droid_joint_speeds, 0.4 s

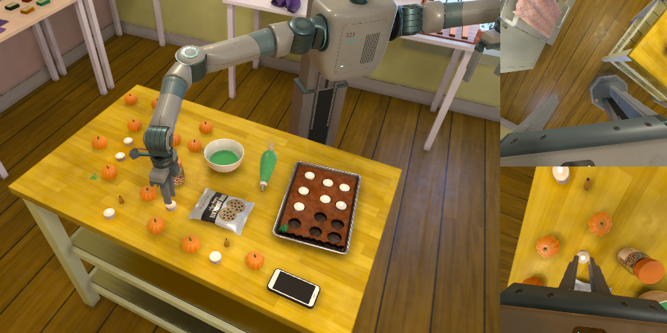R joints 75 86 -85 62 -86 81 -84, 424 -830 53, 0 0 -100, -87 50 0, 25. L joints 115 63 -84 125 116 -106 66, 429 323 324, 0 0 -100, 0 -100 0, 128. Torso joints 780. Base. Camera 1334 -868 1075, -67 24 -71, 32 95 2

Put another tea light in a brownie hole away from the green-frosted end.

[-0.11, -0.04, -0.05, -0.06, 0.07, -0.14, -0.03, 0.81, 0.00, 0.00, 0.00, 0.00, 0.00, 0.00, 0.00, 0.00, 0.000, 0.000, 0.000, 0.000]
